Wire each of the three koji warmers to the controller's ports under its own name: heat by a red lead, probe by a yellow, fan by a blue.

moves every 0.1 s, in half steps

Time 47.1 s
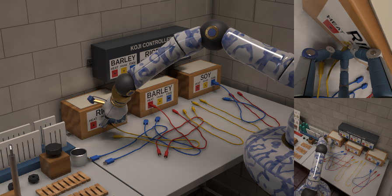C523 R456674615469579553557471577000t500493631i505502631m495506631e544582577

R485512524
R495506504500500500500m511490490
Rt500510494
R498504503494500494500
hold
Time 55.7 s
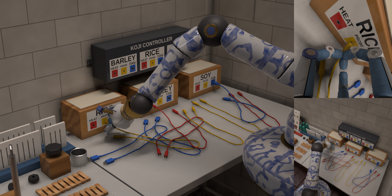C523 R458675612453561564551460576001t500492633i505504631m491506633e542576569

R494502510
R492500514
R491500515
R489500517
R488500519
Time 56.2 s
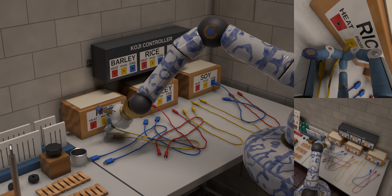C523 R458675613453562563551460576001t500491633i505504630m491506633e542577569

R488500519
R490500520
R501502503500500500500
hold
hold
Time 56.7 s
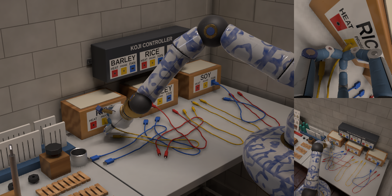C523 R458675613453562563551460576001t500491633i505504630m491506633e542577569

hold
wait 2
R499500509502502501500
R500502512
R498502515
R494502517
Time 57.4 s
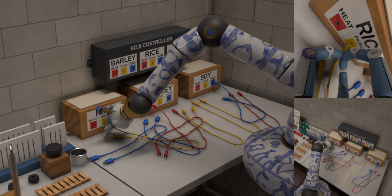C523 R458675613453561564551460576001t500491633i505504630m491506633e542577569

R493502519
R489502521
R487502525
R486500527
R485500528
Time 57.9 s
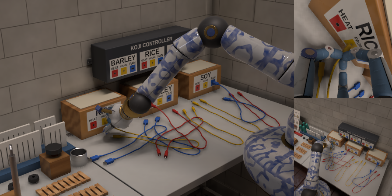C523 R457675613453562563551460576001t500491632i504503629m490506633e542578569

R484502530
R487506525
hold
hold
R492504521
R498504515
